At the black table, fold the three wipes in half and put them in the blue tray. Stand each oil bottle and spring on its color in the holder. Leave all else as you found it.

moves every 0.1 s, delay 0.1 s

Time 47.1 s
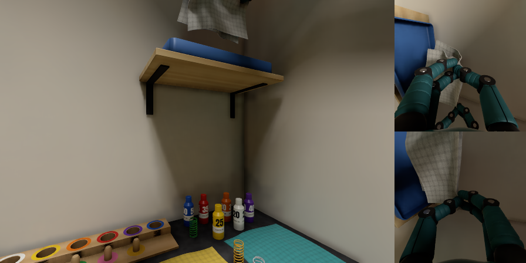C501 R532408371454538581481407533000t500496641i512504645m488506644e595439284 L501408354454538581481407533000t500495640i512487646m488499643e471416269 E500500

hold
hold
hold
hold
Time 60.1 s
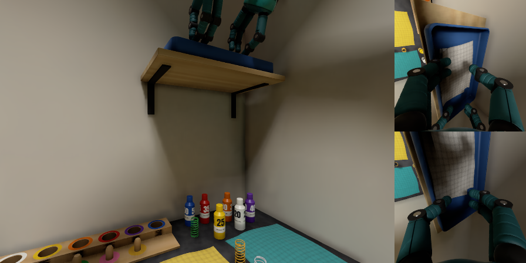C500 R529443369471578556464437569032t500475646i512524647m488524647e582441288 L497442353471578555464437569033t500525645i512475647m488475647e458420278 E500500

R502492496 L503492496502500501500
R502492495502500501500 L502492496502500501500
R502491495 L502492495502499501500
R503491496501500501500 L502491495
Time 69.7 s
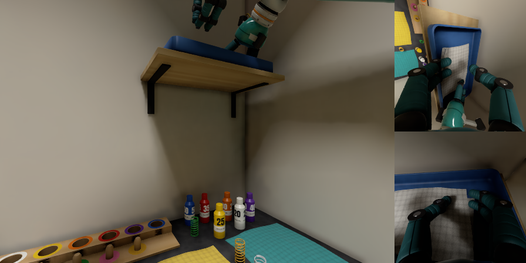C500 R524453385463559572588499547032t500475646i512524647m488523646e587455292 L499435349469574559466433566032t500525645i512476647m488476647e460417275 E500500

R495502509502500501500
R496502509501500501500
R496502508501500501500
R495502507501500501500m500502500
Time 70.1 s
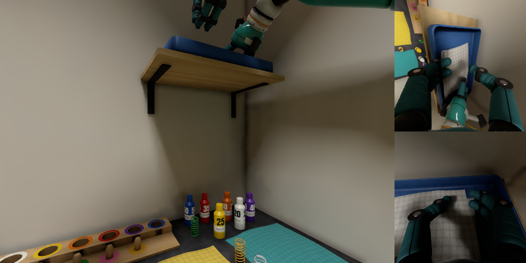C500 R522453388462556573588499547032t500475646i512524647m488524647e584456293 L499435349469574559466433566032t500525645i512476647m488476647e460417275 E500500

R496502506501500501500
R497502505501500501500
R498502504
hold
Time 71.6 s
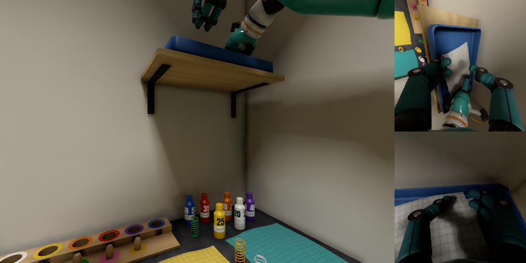C500 R519453393461551576589499546032t500475646i512524647m488524647e581457294 L499435349469574559466433566032t500525645i512476647m488476647e460417275 E500500

hold
hold
R499501501
hold
hold
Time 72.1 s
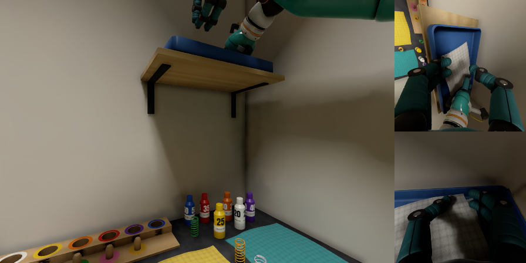C500 R518453394460550576588499547032t500475646i512524647m488524646e580458295 L499435349469574559466433566032t500525645i512476647m488476647e460417275 E500500

R500501498m500500501
R501501496499500500500
R503501494498501499500
R503501493498500499500
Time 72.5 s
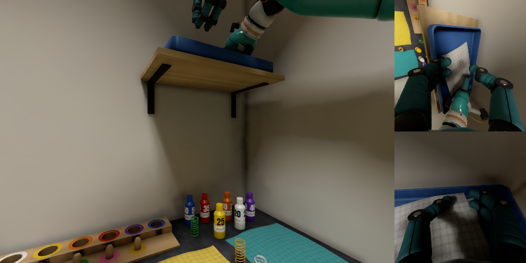C500 R518453393460551576588500547032t500475646i512524647m488524647e581458294 L499435349469574559466433566032t500525645i512476647m488476647e460417275 E500500

R503501493498500499500
R504501492497500499500
R503501492497500499500
R503501493
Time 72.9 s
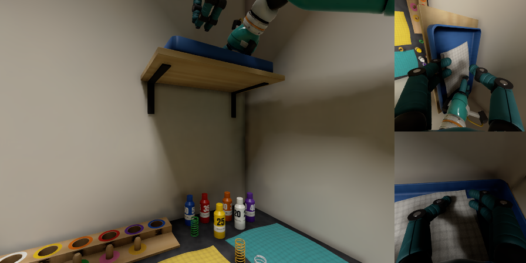C500 R520453389461554575588499547032t500475646i512524647m488524647e583457294 L499435349469574559466433566032t500525645i512476647m488476647e460417275 E500500

R502502495498500499500
R502501496
R502497498
R501492499
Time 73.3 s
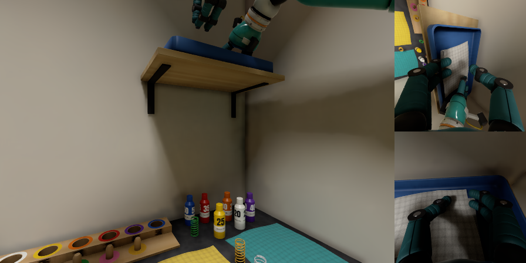C500 R520453387461556574588499547032t500475646i512524647m488524647e584457293 L499435349469574559466433566032t500525645i512476647m488476647e460417275 E500500

R500484497
R499479494e497485497
R499474490
R500472486
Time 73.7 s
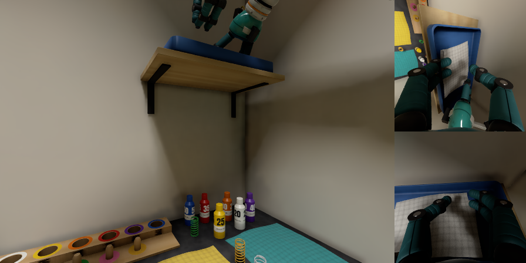C500 R520445385461556573588499547032t500475646i512524647m488524647e583453292 L499435349469574559466433566032t500525645i512476647m488476647e460417274 E500500

R501475484
R502478484
R502487490
R501496497
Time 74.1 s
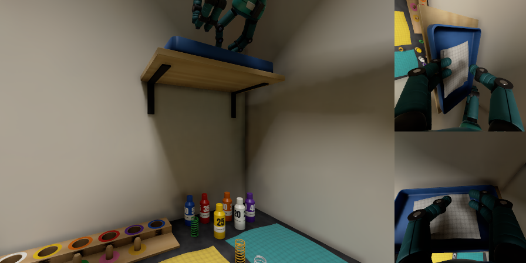C500 R521435379461556574588500547032t500475646i512524647m488524647e583447290 L499435349469574559466433566032t500525645i512476647m488476647e460417274 E500500

hold
hold
B499500501
B491497505
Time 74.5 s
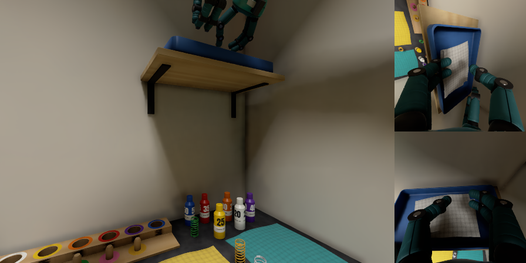C500 R521435378461556573588500547032t500475646i512524647m488524647e584447290 L499435349469574559466433566032t500525645i512476647m488476647e460417274 E500500

B477492512
R501498496 B463487519
B454484524
B453484524
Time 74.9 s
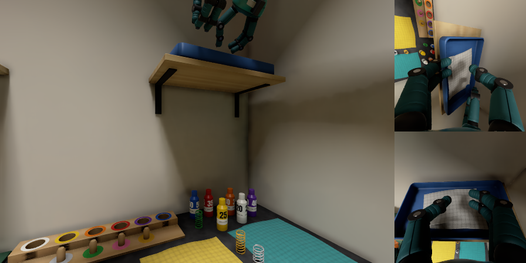C501 R520433373460556573588500548032t500475646i512524647m488524647e584444287 L499433344468574559465433565032t500525645i512476647m488476647e460415271 E500500

B460487521
B473491514
B489496507
hold
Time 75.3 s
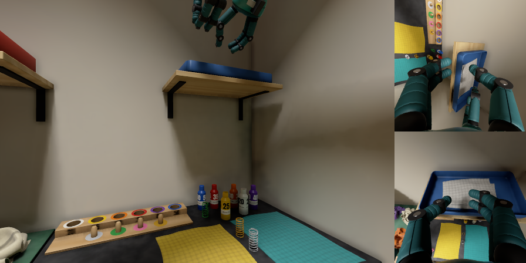C500 R525432379460555573588499548032t500475646i512524647m488524647e589444293 L503432349468574559465433565032t500525645i512476647m488476647e465414275 E500500

hold
hold
hold
hold
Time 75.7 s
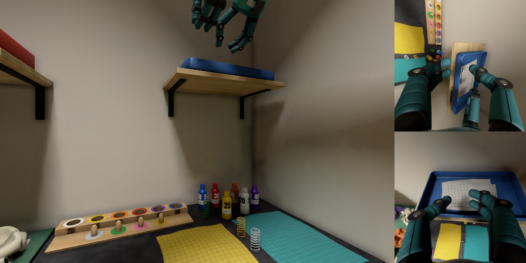C500 R518433378461556573588500547032t500475646i512524647m488524647e582444289 L497433349468574559465433566032t500525645i512476647m488476647e458415273 E500500

hold
hold
hold
hold
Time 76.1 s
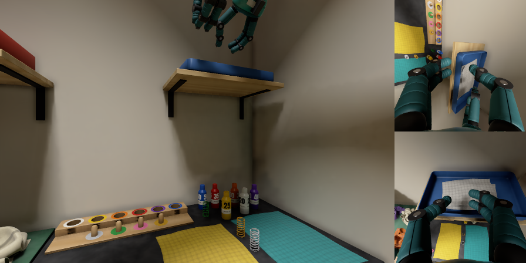C500 R518433378461556573588500547032t500475646i512524647m488524647e581444290 L497433349468574559465433565032t500525645i512476647m488476647e458415274 E500500

R502500497500499498500t500504500i500496500m500495500 L500501498t500497501i500505500m500505500
R503500494499499497500t500505500i500495500m500494500 L500502498499500499500t500496501i500506500
R504500493498499496500t500505500 L500503498498501499500t500495500m500505500
R504501492498498495500t500506498i500495499m500495498 L499504497498501499500t500496499i500503499m500503499
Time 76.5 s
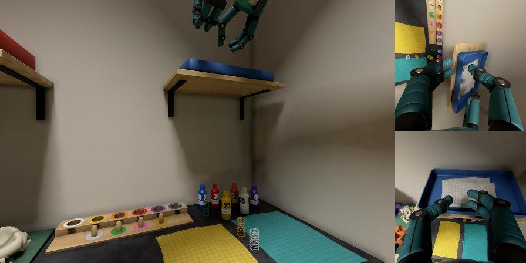C500 R519433376462558572588497548025t500478645i512520647m488520647e582444290 L497434348469575559465434566026t500523646i512480647m488480647e457415274 E500500

R505502490498497494500t500501500i500499500m500499500 L499504496498501499500t500492497i500507498m500507498
R505502489498497493500 L499505496497501499500t500499500i500501500m500501500
R505503488498497493500t500499501 L499506495497501499500
R505504488498497492500 L499508495497501499500i500497501
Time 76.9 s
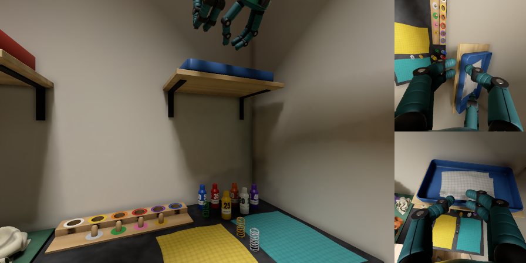C500 R521433372465563569585491552021t500481645i512518646m488518647e583442288 L497436346471577556465437569017t500518645i512484646m488484646e455415274 E500500

R506504488498497491500 L499509495497501498500
R506505488497497491500 L498509495497501498500m500499500
R506507488497496491500 L498510495497501498500
R505508487497496490500 L498511494496501498500
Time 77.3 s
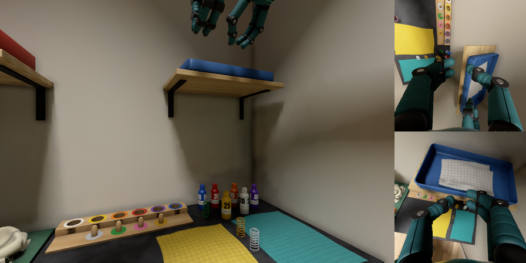C500 R524436366470570565581482556021t500481645i512518646m488518647e585441287 L496439344474580554465440572020t500519645i512482647m488482647e451415275 E500500

R505509488496495490500 L497513494496501498500
R504510489496493490500 L496514495496501498500
R504514489496491491500 L496516495496502498500
R504518488496490491500 L495517494496502498500
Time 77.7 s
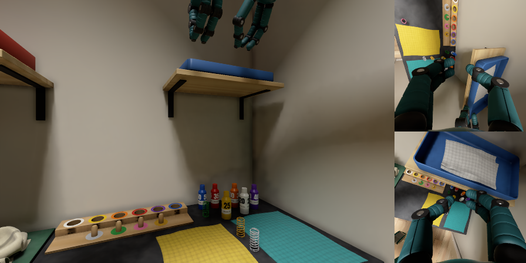C500 R526440361475577559571473565021t500481645i512518646m488518647e585440287 L495446342477584549464446576020t500519645i512482647m488482647e446416277 E500500

R504522488495489490500 L495519493495501499500
R503525488495489490500 L494520494495501499500
R503528489495489490500e507506499 L494522494495501498500
R502530491495488490500 L493524494495501498500
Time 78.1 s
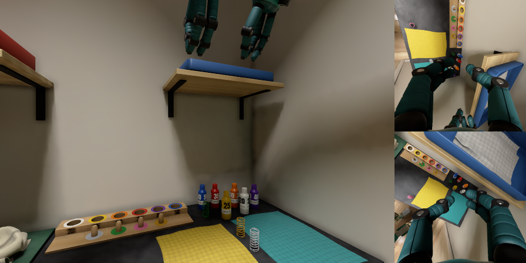C500 R528449356478583551558469576021t500481645i512518646m488518647e588443287 L493453339480587545465451580020t500519645i512482647m488482647e440418279 E500500

R500530492495488490500 L494525495496502498500
R499531494495488490500 L494526496495502498500
R498532496495488491500 L495527497494501497500
R497531498495487492500 L496528498494500497500
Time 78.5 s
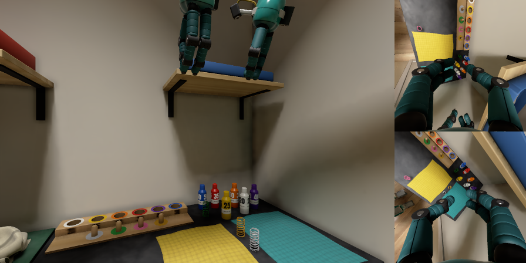C500 R528464352483590540535468588021t500481645i512518646m488518647e589447287 L490465336484591538465459584020t500519645i512482647m488482647e433422282 E500500

R496532498495486493500 L496529499494500498500
R495532498495485494500 L495531499493500498500
R494533498495485494500 L496532499493500497500
R493534498495486494500 L496533498493500497500
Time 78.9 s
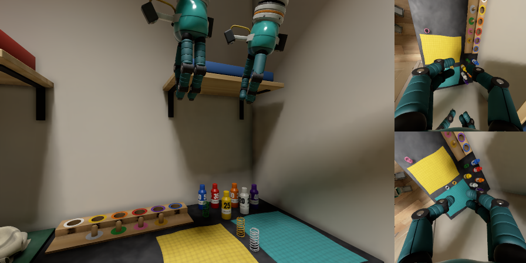C500 R526478351485594530512472595021t500481645i512518646m488518647e588452290 L488479336488595529464468588020t500519645i512482647m488482647e429428286 E500500

R493535498494486494500e493511506 L496533498493500497500e492513507
R493535498494486494500 L497534499494500497500
R493533498495486494500 L497533500494500497500
R494533498496486494500 L497533500494500498500
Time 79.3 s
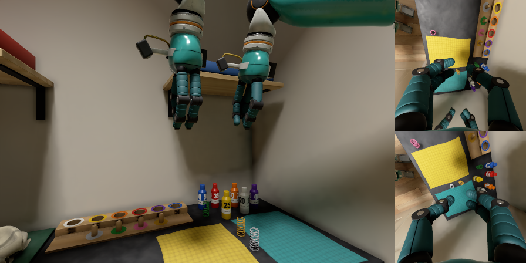C500 R523493350489598519489480597021t500481645i512518646m488518647e585458292 L487493335492598520463479590020t500519645i512482647m488482647e426434289 E500500

R495533498496487494500 L498532500494500498500
R495532498495487494500 L499532500494500497500
R496531499495489495500 L499531500494500498500
R497529500496492496500 L499530500495500498500
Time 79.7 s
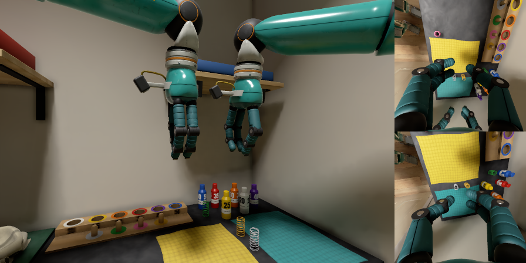C500 R521508349495599510468489594021t500481645i512518646m488518647e581464295 L486508335496599511462488592020t500519645i512482647m488482647e424442292 E500500

R499528500497495498500 L500528500497500498500
R499527500498498499500 L500526500498500499500
R499526500498500499500e497509501 L500525500498500499500
R499525500498500499500 L500524501498500499500
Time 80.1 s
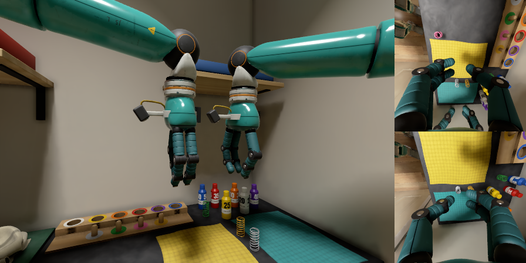C500 R520520348498600505462494592021t500481645i512518646m488518647e578470296 L486520334498600506462494592020t500519645i512482647m488482647e423450294 E500500

R499523500498500499500 L501523501498500499500
R500522500 L501522500498500499500
R500519500499500500500 L501520501
R499518500498500500500 L500518501499500500500
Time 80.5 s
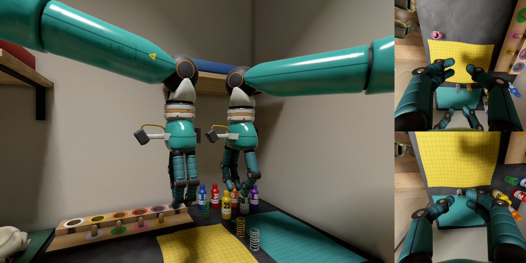C500 R520530349499600503462497592021t500481645i512518646m488518647e576475297 L486530335499600503462497592020t500519645i512482647m488482647e424456296 E500500

R499517500 L500517500498500499500
R499514500499500499500 L501515500
R500512500 L501512500
R500510500 L501509501499500500500
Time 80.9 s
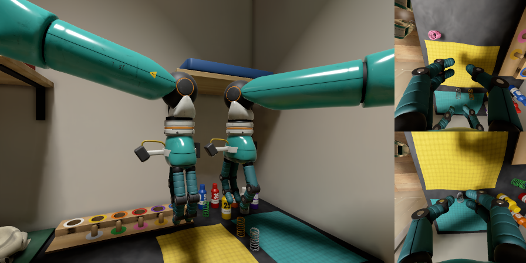C500 R520537348500600500462499593021t500481645i512518646m488518647e575478297 L487537335500600501462499592020t500519645i512482647m488482647e425461297 E500500

R501506500 L500506500
R500502500499500500500 L500502500
L500500500
hold
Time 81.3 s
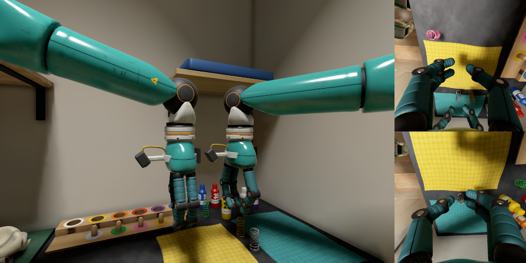C500 R520539348500600500462500593021t500481645i512518646m488518647e574480297 L487539335500600500462500592020t500519645i512482647m488482647e425462297 E500500

E500502
E500518
E500547
E500579
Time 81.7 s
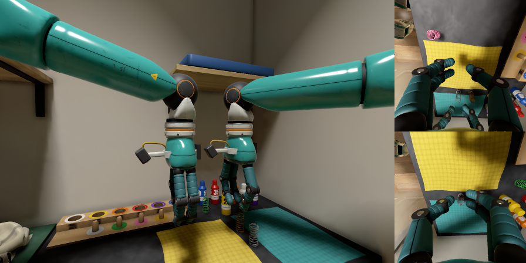C501 R520539348500600500462500593021t500481645i512518646m488518647e574479297 L487539335500600500462500592020t500519645i512482647m488482647e425462297 E500501

E500599
E500599
E500578
hold
